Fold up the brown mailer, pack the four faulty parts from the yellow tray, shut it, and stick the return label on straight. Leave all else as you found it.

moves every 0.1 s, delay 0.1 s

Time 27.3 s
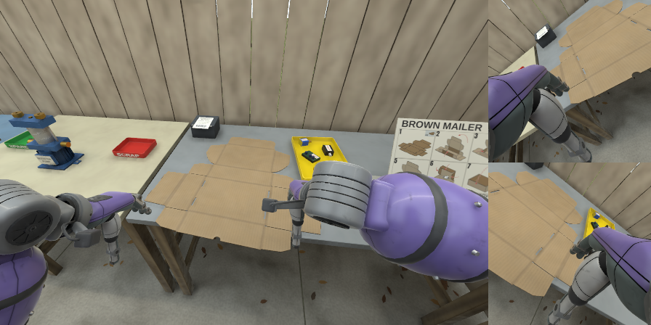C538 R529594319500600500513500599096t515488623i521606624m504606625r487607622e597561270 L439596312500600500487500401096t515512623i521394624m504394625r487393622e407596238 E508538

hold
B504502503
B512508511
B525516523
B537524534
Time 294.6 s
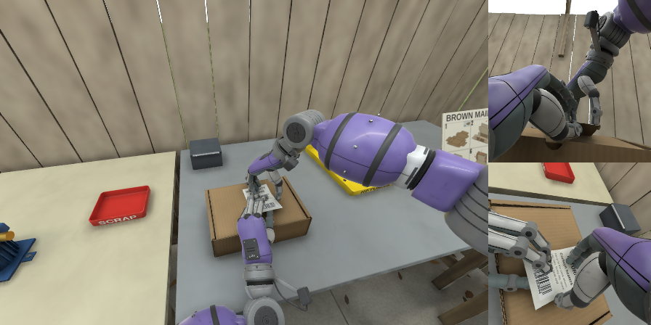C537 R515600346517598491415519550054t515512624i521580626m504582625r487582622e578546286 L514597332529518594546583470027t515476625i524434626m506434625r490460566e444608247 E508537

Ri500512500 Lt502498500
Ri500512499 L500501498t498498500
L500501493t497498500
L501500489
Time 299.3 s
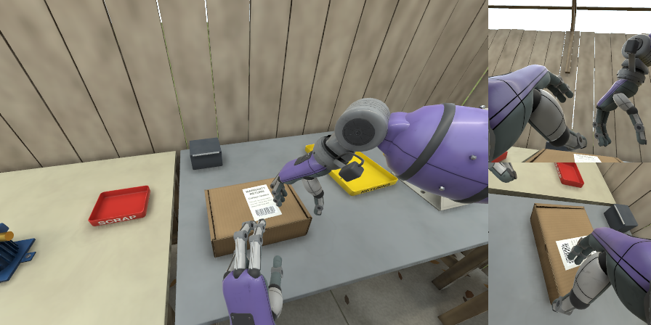C538 R536585324518598490416521550071t515504624i521590625m504590625r487590622e604538268 L510579296529518594546583470069t515495624i524411626m506411625r490460566e437609226 E508537

R534479495
R516490498
R503499500
hold
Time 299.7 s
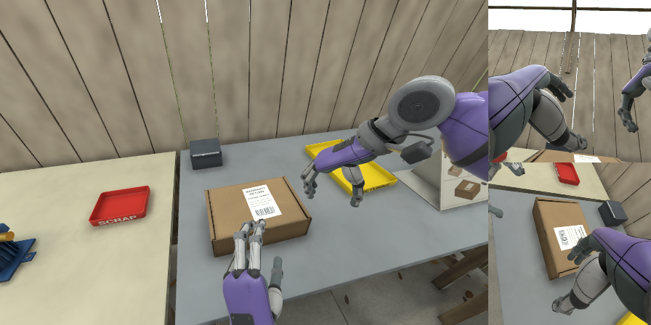C538 R547578323518598489416521550070t515504624i521589625m504589625r487590622e609535264 L510579296529518594546583470070t515496624i524411626m506411625r490460566e436609226 E508537

hold
hold
hold
hold
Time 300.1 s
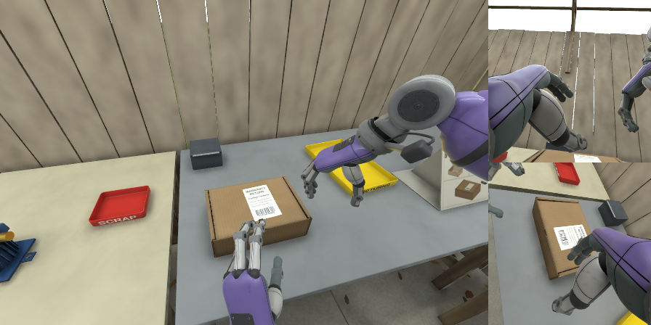C538 R547578323518598489416521550070t515504624i521589625m504589625r487590622e609535264 L510579296529518594546583470070t515496624i524411626m506411625r490460566e436609226 E508537

hold
hold
hold
hold
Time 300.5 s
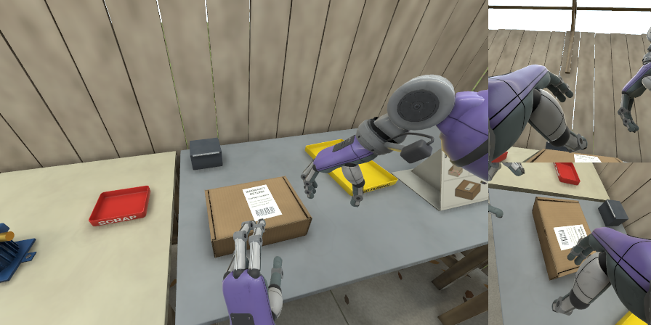C538 R547578323518598489416521550070t515504624i521589625m504589625r487590622e609535264 L510579296529518594546583470070t515496624i524411626m506411625r490460566e436609226 E508537

done
